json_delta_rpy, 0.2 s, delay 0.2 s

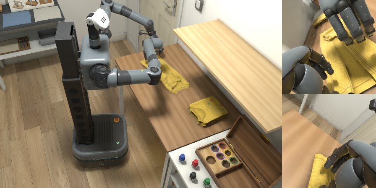R 415 235 82, 2 -8 -100, -23 97 -8, 35, tips 17 21 123, 26 72 125, 6 73 124, -15 73 121. L 491 353 62, 6 -11 -99, -52 85 -12, 35, tips 17 -21 124, 26 -73 125, 6 -73 125, -15 -73 121. Base. Camera 165 -1277 1300, 9 68 -72, 99 -10 3

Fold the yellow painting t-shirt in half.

{"right": {"position": {"x": -3.7, "y": 13.6, "z": -4.6}, "rotation": {"roll": -0.1, "pitch": 0.1, "yaw": 3.6}, "grip": 0.37}, "left": {"grip": 0.37}}
